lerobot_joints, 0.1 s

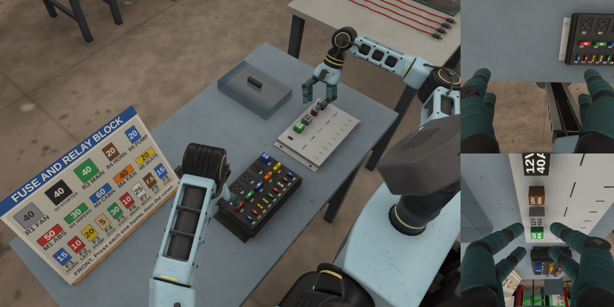R joints 60 76 -55 87 -70 91 10, 460 -380 104, 0 46 -89, -100 1 0, 31, tips 18 -24 131, 19 24 131, -19 23 131, -19 -23 131. L joints 121 57 -92 117 -63 103 -27, 379 201 254, 0 0 -100, 0 -100 0, 112, tips 19 66 131, 19 -66 131, -19 -66 131, -19 66 131. Torso joints 695. Base. Camera 96 441 1026, 39 -42 -82, -75 -66 -2
{"right_j1.pos": 60.3, "right_j2.pos": 76.5, "right_j3.pos": -55.0, "right_j4.pos": 87.3, "right_j5.pos": -69.8, "right_j6.pos": 90.9, "right_j7.pos": 10.3, "right_grip.pos": 28, "right_thumb_x.pos": 18.1, "right_thumb_y.pos": -23.8, "right_thumb_z.pos": 131.1, "right_index_x.pos": 18.6, "right_index_y.pos": 23.5, "right_index_z.pos": 130.8, "right_middle_x.pos": -18.6, "right_middle_y.pos": 23.4, "right_middle_z.pos": 131.2, "right_ring_x.pos": -18.6, "right_ring_y.pos": -23.5, "right_ring_z.pos": 131.2, "left_j1.pos": 121.4, "left_j2.pos": 56.9, "left_j3.pos": -92.3, "left_j4.pos": 116.6, "left_j5.pos": -63.5, "left_j6.pos": 103.4, "left_j7.pos": -27.5, "left_grip.pos": 100, "left_thumb_x.pos": 18.6, "left_thumb_y.pos": 66.1, "left_thumb_z.pos": 131.0, "left_index_x.pos": 18.6, "left_index_y.pos": -66.0, "left_index_z.pos": 131.1, "left_middle_x.pos": -18.6, "left_middle_y.pos": -66.0, "left_middle_z.pos": 131.1, "left_ring_x.pos": -18.6, "left_ring_y.pos": 66.1, "left_ring_z.pos": 131.0, "t1.pos": 694.5, "forward.pos": 0.0, "left.pos": 0.0, "turn_left.pos": 0.0}

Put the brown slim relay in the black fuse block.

{"right_j1.pos": 56.8, "right_j2.pos": 76.5, "right_j3.pos": -56.5, "right_j4.pos": 85.6, "right_j5.pos": -70.7, "right_j6.pos": 86.9, "right_j7.pos": 6.7, "right_grip.pos": 28, "right_thumb_x.pos": 18.1, "right_thumb_y.pos": -23.8, "right_thumb_z.pos": 131.1, "right_index_x.pos": 18.6, "right_index_y.pos": 24.3, "right_index_z.pos": 130.7, "right_middle_x.pos": -18.6, "right_middle_y.pos": 23.3, "right_middle_z.pos": 131.1, "right_ring_x.pos": -18.6, "right_ring_y.pos": -23.3, "right_ring_z.pos": 131.1, "left_j1.pos": 121.4, "left_j2.pos": 56.9, "left_j3.pos": -92.3, "left_j4.pos": 116.6, "left_j5.pos": -63.5, "left_j6.pos": 103.4, "left_j7.pos": -27.4, "left_grip.pos": 100, "left_thumb_x.pos": 18.6, "left_thumb_y.pos": 66.1, "left_thumb_z.pos": 131.0, "left_index_x.pos": 18.6, "left_index_y.pos": -66.0, "left_index_z.pos": 131.1, "left_middle_x.pos": -18.6, "left_middle_y.pos": -66.0, "left_middle_z.pos": 131.1, "left_ring_x.pos": -18.6, "left_ring_y.pos": 66.1, "left_ring_z.pos": 131.0, "t1.pos": 694.6, "forward.pos": 0.0, "left.pos": 0.0, "turn_left.pos": 0.0}
